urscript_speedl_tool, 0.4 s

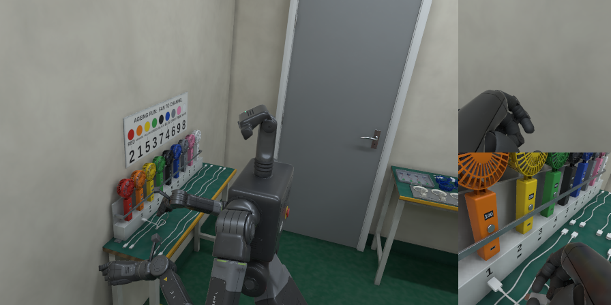R -285 923 1404, -51 86 4, -1 -5 100, 1, tips 17 34 107, 18 57 109, 7 43 68, -10 41 60, -21 41 55. L -353 859 930, -53 66 53, 84 34 42, 12, tips 17 -28 107, 17 -66 108, 7 -44 74, -10 -40 66, -22 -40 59. Base. Camera 1023, 3 38 92, 100 -7 0

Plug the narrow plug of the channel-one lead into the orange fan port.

speedl(in_tool([-0.005, -0.033, 0.015, 0.33, -0.06, -0.60]), a=5) # right
rq_move(255) # right
set_thumb([0.000, 0.000, 0.000]) # right
set_index([0.000, 0.000, 0.000]) # right
set_middle([0.000, 0.000, 0.000]) # right
set_ring([0.000, 0.000, 0.000]) # right
set_little([0.000, 0.000, 0.000]) # right
speedl(in_tool([0.001, 0.001, 0.000, 0.00, 0.00, 0.00]), a=5) # left
rq_move(223) # left
set_thumb([0.000, 0.000, 0.000]) # left
set_index([0.000, 0.000, 0.000]) # left
set_middle([0.000, 0.000, 0.000]) # left
set_ring([0.000, 0.000, 0.000]) # left
set_little([0.000, 0.000, 0.000]) # left
set_base([0.000, 0.000, 0.000])
